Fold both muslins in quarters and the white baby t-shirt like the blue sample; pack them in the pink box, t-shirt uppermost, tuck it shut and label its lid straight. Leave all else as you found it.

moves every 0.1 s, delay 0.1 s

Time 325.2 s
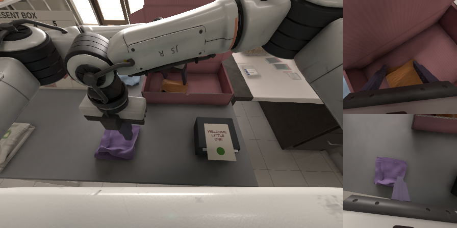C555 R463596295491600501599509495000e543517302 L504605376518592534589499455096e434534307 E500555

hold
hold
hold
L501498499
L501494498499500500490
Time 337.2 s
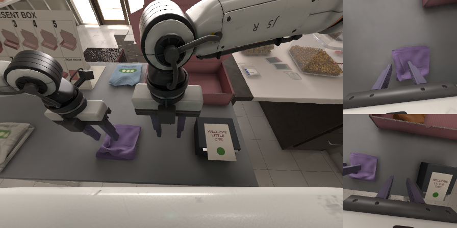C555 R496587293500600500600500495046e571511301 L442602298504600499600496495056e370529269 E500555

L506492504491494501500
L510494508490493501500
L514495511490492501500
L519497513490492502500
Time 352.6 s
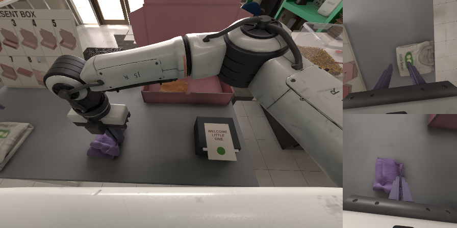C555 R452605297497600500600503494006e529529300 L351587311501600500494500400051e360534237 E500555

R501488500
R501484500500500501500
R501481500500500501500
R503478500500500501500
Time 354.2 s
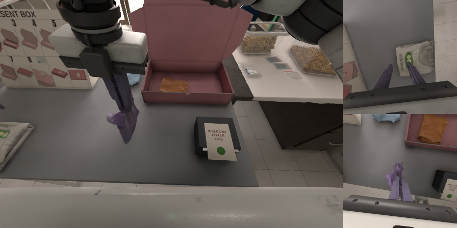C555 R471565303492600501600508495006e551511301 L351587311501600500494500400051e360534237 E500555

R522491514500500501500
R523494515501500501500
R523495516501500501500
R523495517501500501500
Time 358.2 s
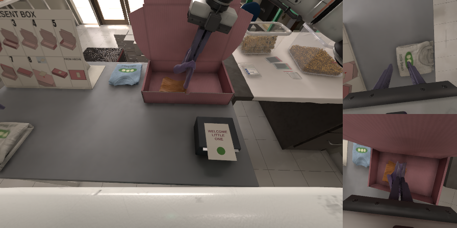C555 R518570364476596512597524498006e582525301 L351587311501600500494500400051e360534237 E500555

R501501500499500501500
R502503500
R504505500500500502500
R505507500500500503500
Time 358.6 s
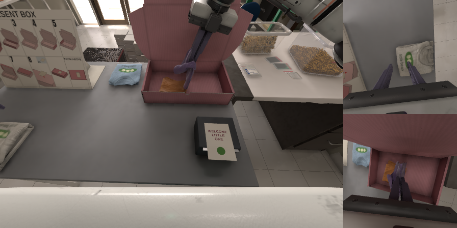C555 R519572364475596511597526497006e583526301 L351587311501600500494500400051e360534237 E500555

R508510500499500505500
R509512500499499506500e516509495
R510513500499499506500
R510513500499499506500
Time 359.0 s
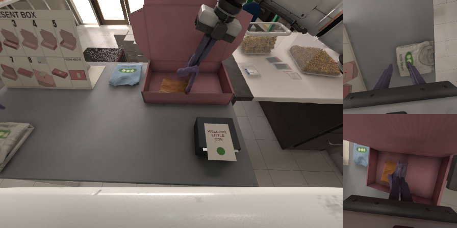C555 R523577364467594510594533498006e589531299 L351587311501600500494500400051e360534237 E500555

R511514500499500506500
R511514500499500506500
R511513500499500506500
R510512500499500505500
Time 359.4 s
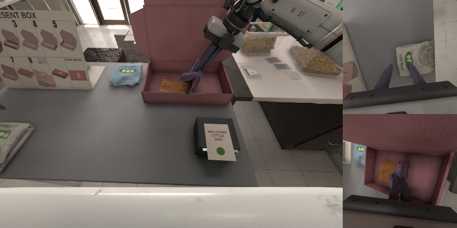C555 R528583364458591508591542498006e596537296 L351587311501600500494500400051e360534237 E500555

R511513500499500504500
R512513500500500504500
R512513500500500504500
R511512500500499504500
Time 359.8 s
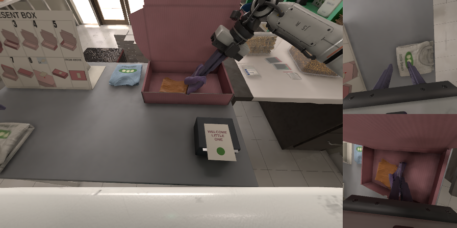C555 R533589363453588508588548497006e600541293 L351587311501600500494500400051e360534237 E500555

R511512500499499503500
R512512500499500503500
R512512499500500503500
R512512499500500503500
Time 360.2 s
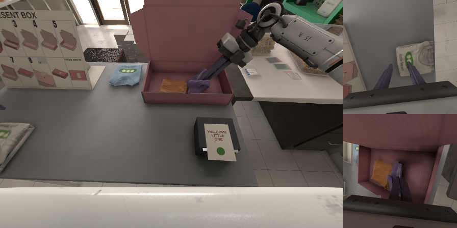C555 R538595363448585507585552498006e603545290 L351587311501600500494500400051e360534237 E500555

R512512499500500503500
R511512500
R509510500501500502500
R507508499
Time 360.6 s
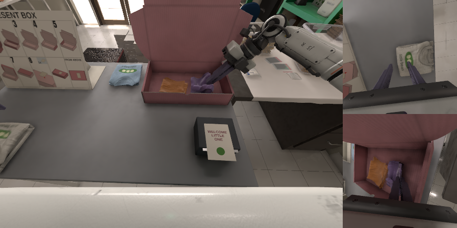C555 R543600363445583507583555498006e606548288 L351587311501600500494500400051e360534237 E500555

R504506499500500501500
R502503500
hold
hold
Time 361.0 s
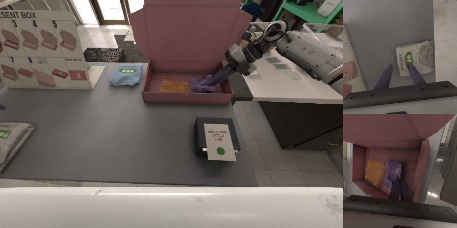C555 R544601363444583507583556498006e606549287 L351587311501600500494500400051e360534237 E500555

R499502500500500501500
R497504501500500502500
R496505501500500503500
R496504501
hold
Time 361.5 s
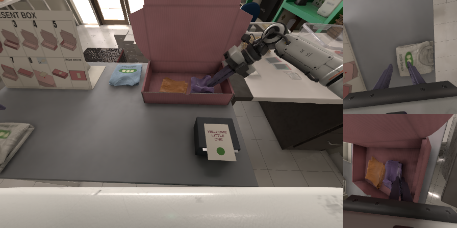C555 R543603363442581507581558498006e606550287 L351587311501600500494500400051e360534237 E500555

R499501500
hold
hold
hold
R500500500500500501510
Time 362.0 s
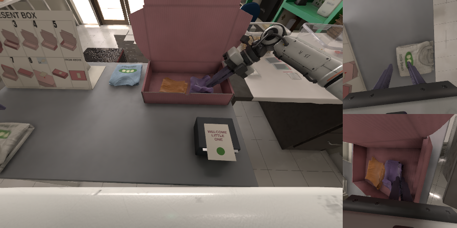C555 R542603363442581507581558498006e606551287 L351587311501600500494500400051e360534237 E500555

hold
R500500500500500500500
hold
hold
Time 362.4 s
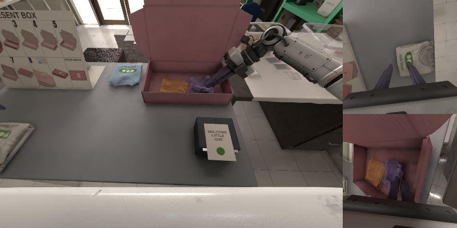C555 R542603363442581507581559499016e606551287 L351587311501600500494500400051e360534237 E500555

hold
R500500500500500500504
R500499500
R500499500
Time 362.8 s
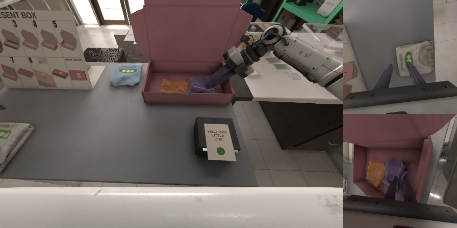C555 R542603363442581507581558499019e606551287 L351587311501600500494500400051e360534237 E500555

R499496499
R500492499501500499500
R505490499501500495500
R510490499501501492500
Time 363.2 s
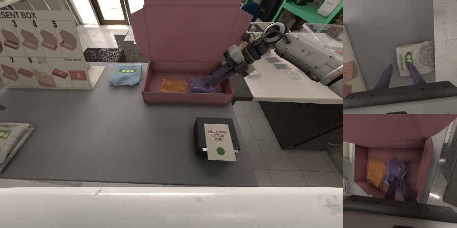C555 R543600363445583508583556499020e606549287 L351587311500600500494500400051e360534237 E500555

R510490500501501490500
R508490500501501489500
R504490499501501488500
R502491499501501487500
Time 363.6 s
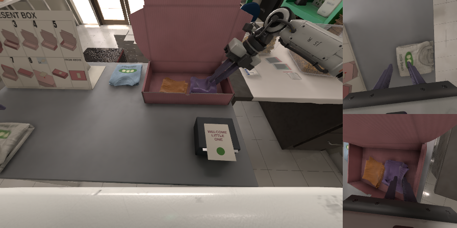C555 R546596362459591510591541498020e606543288 L351587311500600500494500400051e360534237 E500555

R500490500501501487500
R500490500501501488500
R499489500501501490500
R497489500501501492500
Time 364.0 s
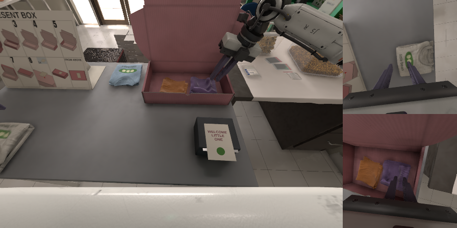C555 R546591362476596512597524497020e602537292 L351587311500600500494500400051e360534237 E500555

R494489499501500494500
R491489499501500495500
R492490500501501496500
R492492500501501497500
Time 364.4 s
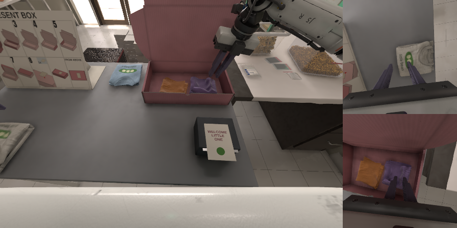C555 R543586362484598514599516496020e599533294 L351587311500600500494500400051e360534237 E500555

R495495499501500498500
R496497500
R498499500
hold
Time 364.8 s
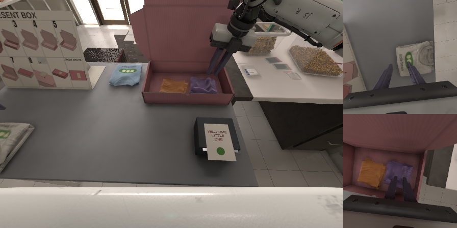C555 R541585362486598515599514497020e597532295 L351587311500600500494500400051e360534237 E500555

hold
R500502501499500499536
R500505502498500498500
R499509504497500497500
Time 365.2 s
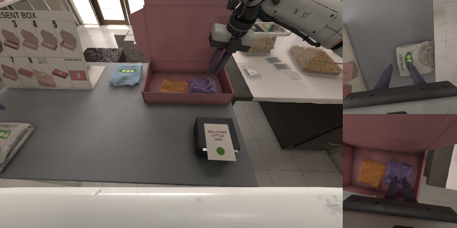C555 R541586363488598513599513496020e596532296 L351587311500600500494500400051e360534237 E500555

R499513505495500496500
R499516505494500495500
R499517504494500494500
R500517503495501494500
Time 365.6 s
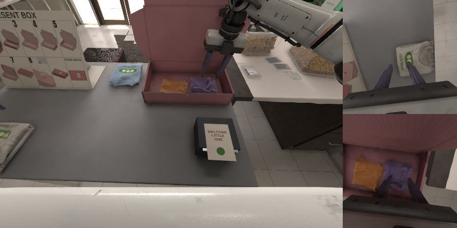C555 R541592364495600504600505496056e587533300 L351587311500600500494500400051e360534237 E500555

R500517502496501495500
R500517501497500497500
R500517501
R500516500
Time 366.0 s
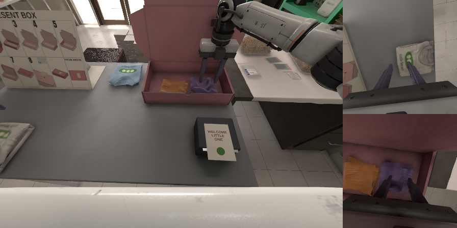C555 R541600365500600500600500495056e581536302 L351587311500600500494500400051e360534237 E500555

R500514500
R500511500
R500507500
hold
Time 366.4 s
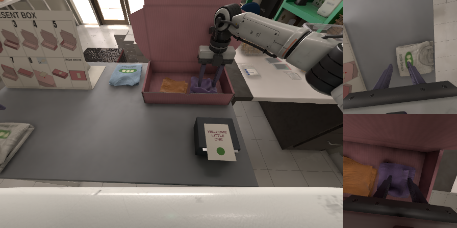C555 R541605365499600500600501495056e582538302 L351587311501600500494500400051e360534237 E500555

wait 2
R500500500
R500501500
R500502500
R500503500
R500504500
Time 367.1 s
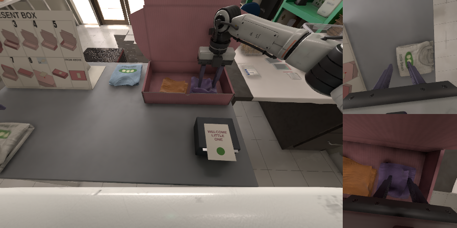C555 R541605365499600500600501495056e582539302 L351587311501600500494500400051e360534237 E500555

R500504500
R500505500
hold
hold
R500506500
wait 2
R500505500
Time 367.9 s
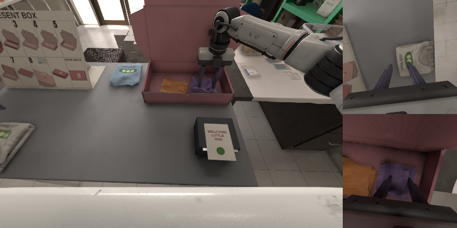C555 R541606365500600500600500495055e582539302 L351587311501600500494500400051e360534238 E500555

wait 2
R500506500500500500505
R499505500
R498505500500500501509
R497506500
R498506500499500500504
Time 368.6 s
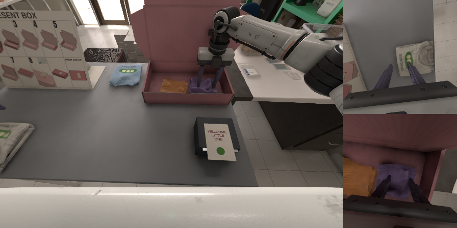C555 R540606365500600501600500495064e582539302 L351587311501600500494500400051e360534237 E500555

R497505500
R498506500500500501504
R497506500500500501500
R497506500499500500504
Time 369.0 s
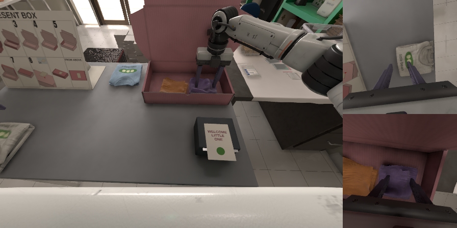C555 R540606366500600501600500494072e580539303 L351587311501600500494500400051e360534238 E500555

R497505500
R498505499
hold
hold
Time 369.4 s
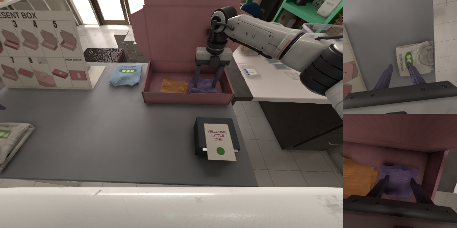C555 R539606366500600500600500494076e580539303 L351587311500600500494500400051e360534237 E500555

R498505500500499501504
hold
R498505500500500500504
R497506500
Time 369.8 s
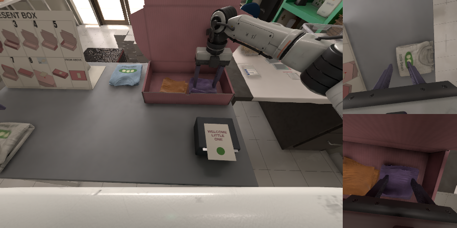C555 R538606366500600500600500495083e579539303 L351587311501600500494500400051e360534238 E500555

R497505499
hold
hold
R498505500
hold
